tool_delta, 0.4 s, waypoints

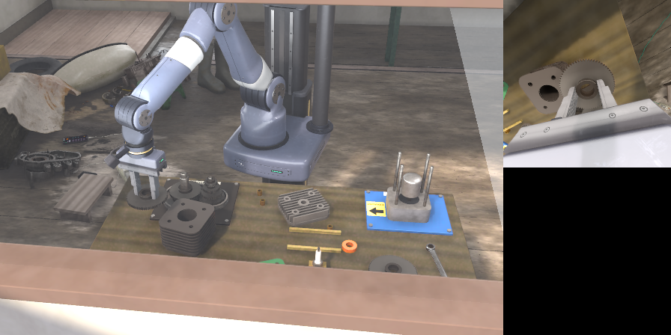R -282 822 1107, 0 100 0, -93 0 37, 39. Base. Camera 961, -1 56 83, 100 2 0

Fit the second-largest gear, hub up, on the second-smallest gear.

R345480509500499500462
